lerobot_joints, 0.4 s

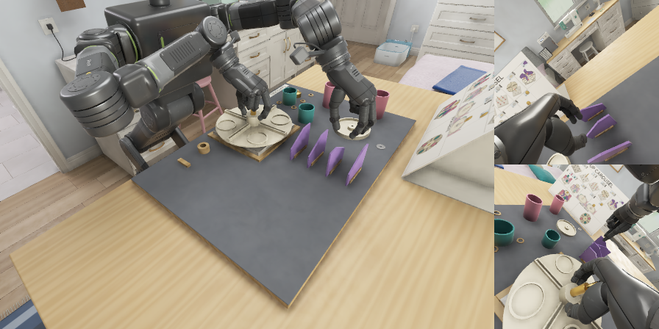R joints 94 31 -78 127 -121 90 -102, 416 -3 964, 0 1 -100, 96 27 0, 37, tips 14 18 125, 24 70 126, 6 70 126, -10 43 56, -22 41 51. L joints 107 4 -95 56 71 -71 55, 670 18 1000, 0 0 -100, -100 0 0, 26, tips 15 -26 125, 24 -67 126, 6 -67 125, -10 -40 66, -21 -39 59. Torso joints 233. Base. Camera 839 -500 1341, -51 55 -66, 76 65 -5
{"right_j1.pos": 93.7, "right_j2.pos": 31.1, "right_j3.pos": -78.3, "right_j4.pos": 126.8, "right_j5.pos": -121.4, "right_j6.pos": 90.3, "right_j7.pos": -102.3, "right_grip.pos": 38, "right_thumb_x.pos": 14.0, "right_thumb_y.pos": 18.4, "right_thumb_z.pos": 124.6, "right_index_x.pos": 23.8, "right_index_y.pos": 70.3, "right_index_z.pos": 125.9, "right_middle_x.pos": 6.2, "right_middle_y.pos": 69.8, "right_middle_z.pos": 126.0, "right_ring_x.pos": -10.2, "right_ring_y.pos": 42.7, "right_ring_z.pos": 56.1, "right_little_x.pos": -21.8, "right_little_y.pos": 41.5, "right_little_z.pos": 50.8, "left_j1.pos": 107.1, "left_j2.pos": 4.3, "left_j3.pos": -94.9, "left_j4.pos": 56.1, "left_j5.pos": 71.2, "left_j6.pos": -71.4, "left_j7.pos": 55.3, "left_grip.pos": 27, "left_thumb_x.pos": 15.1, "left_thumb_y.pos": -26.0, "left_thumb_z.pos": 124.6, "left_index_x.pos": 23.9, "left_index_y.pos": -67.3, "left_index_z.pos": 125.7, "left_middle_x.pos": 6.2, "left_middle_y.pos": -67.2, "left_middle_z.pos": 125.4, "left_ring_x.pos": -9.6, "left_ring_y.pos": -40.0, "left_ring_z.pos": 66.1, "left_little_x.pos": -21.2, "left_little_y.pos": -38.9, "left_little_z.pos": 59.5, "t1.pos": 232.5, "forward.pos": 0.0, "left.pos": 0.0, "turn_left.pos": 0.0}

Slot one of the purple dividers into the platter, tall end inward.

{"right_j1.pos": 96.6, "right_j2.pos": 37.3, "right_j3.pos": -73.4, "right_j4.pos": 122.3, "right_j5.pos": -114.0, "right_j6.pos": 87.5, "right_j7.pos": -114.3, "right_grip.pos": 54, "right_thumb_x.pos": 15.1, "right_thumb_y.pos": 13.3, "right_thumb_z.pos": 124.5, "right_index_x.pos": 23.8, "right_index_y.pos": 79.3, "right_index_z.pos": 124.9, "right_middle_x.pos": 6.2, "right_middle_y.pos": 79.8, "right_middle_z.pos": 125.0, "right_ring_x.pos": -10.2, "right_ring_y.pos": 40.7, "right_ring_z.pos": 62.1, "right_little_x.pos": -20.9, "right_little_y.pos": 39.5, "right_little_z.pos": 57.1, "left_j1.pos": 105.7, "left_j2.pos": -0.4, "left_j3.pos": -94.8, "left_j4.pos": 51.7, "left_j5.pos": 70.0, "left_j6.pos": -71.0, "left_j7.pos": 56.0, "left_grip.pos": 28, "left_thumb_x.pos": 15.1, "left_thumb_y.pos": -25.6, "left_thumb_z.pos": 124.8, "left_index_x.pos": 23.9, "left_index_y.pos": -67.3, "left_index_z.pos": 125.7, "left_middle_x.pos": 6.2, "left_middle_y.pos": -67.8, "left_middle_z.pos": 125.4, "left_ring_x.pos": -9.7, "left_ring_y.pos": -39.9, "left_ring_z.pos": 66.0, "left_little_x.pos": -21.0, "left_little_y.pos": -38.8, "left_little_z.pos": 59.5, "t1.pos": 232.5, "forward.pos": 0.1, "left.pos": 0.0, "turn_left.pos": 0.0}
